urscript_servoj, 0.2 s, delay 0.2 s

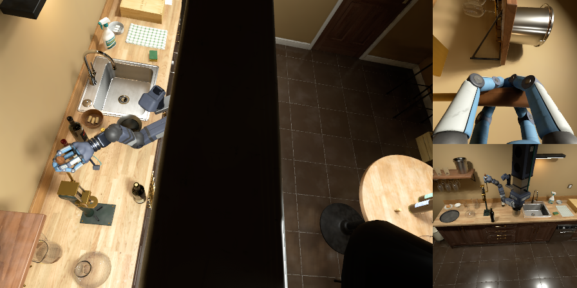R joints 3 67 95 -37 -64 76, 682 72 688, 98 21 7, 9 -66 75, 3, tips 0 -11 143, 7 -2 141, 0 7 141, -6 -2 141. Torso joints 522. Base. Camera 494 634 1793, -36 -29 -89, -84 51 18
servoj([0.0565, 1.1763, 1.6622, -0.6409, -1.1163, 1.3303])
rq_move(251)
set_thumb([0.000, -0.011, 0.143])
set_index([0.007, -0.002, 0.141])
set_middle([0.000, 0.007, 0.141])
set_ring([-0.006, -0.002, 0.141])
set_torso([0.522])
set_base([0.000, 0.000, 0.0000])

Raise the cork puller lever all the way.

servoj([0.1395, 1.3821, 1.2761, -0.7615, -1.0808, 1.5619])
rq_move(255)
set_thumb([0.000, 0.001, 0.136])
set_index([-0.007, 0.003, 0.133])
set_middle([-0.001, -0.014, 0.126])
set_ring([0.013, -0.001, 0.127])
set_base([0.000, 0.000, -0.0001])
